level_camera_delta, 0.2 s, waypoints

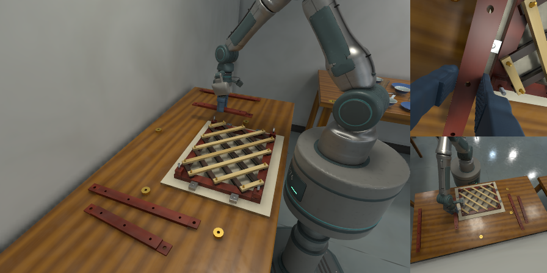R 81 487 958, -6 99 -11, -38 -12 -92, 29. Base. Camera 576, 1 56 83, 100 -2 0

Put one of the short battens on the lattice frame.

R541491453499499499490
